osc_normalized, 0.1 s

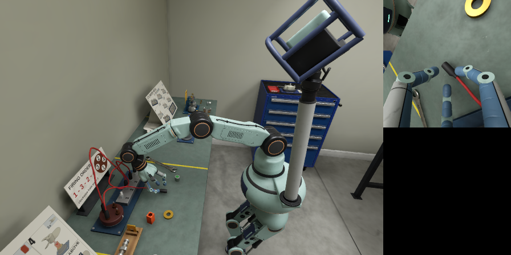R 519 130 52, -50 -9 -86, 85 14 -51, 36, tips 0 -26 147, 23 13 147, -23 13 147. Base. Camera 310 907 857, 6 -86 -50, -100 -8 2

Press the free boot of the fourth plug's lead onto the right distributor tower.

[-0.004, -0.005, -0.059, 0.000, 0.000, 0.000, 0.49, 0.000, 0.000, 0.000, 0.000, 0.000, 0.000, 0.000, 0.000, 0.000, 0.000, 0.000, 0.000]
